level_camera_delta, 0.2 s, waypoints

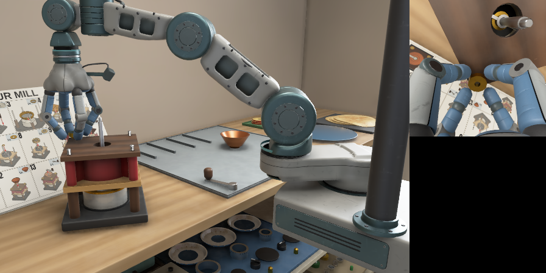R -311 213 858, 0 100 1, -79 0 -61, 34, tips 0 -27 157, 26 0 157, 0 26 158, -26 0 157. Base. Camera 397, 0 26 97, 100 0 0

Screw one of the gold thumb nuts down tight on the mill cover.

R501500500500440499501t500500500i500500500m500500500r500500500 B500500500
